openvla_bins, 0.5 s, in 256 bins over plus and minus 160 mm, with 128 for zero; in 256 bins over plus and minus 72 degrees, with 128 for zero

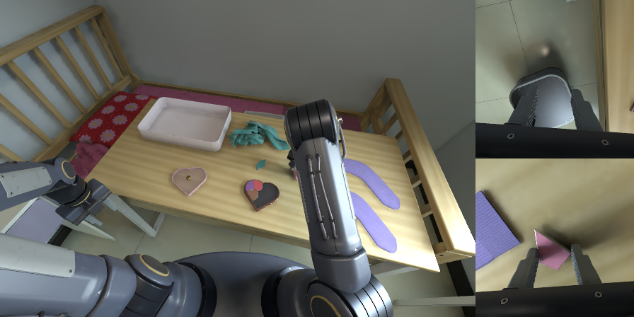R 260 58 866, 0 60 80, -78 -50 38, 42. L -408 172 605, 0 60 80, 49 -70 53, 43. Base. Camera 748, 0 -60 -80

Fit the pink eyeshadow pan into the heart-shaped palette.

81 142 81 128 88 76 89 128 128 128 128 128 128 99 128 128 128
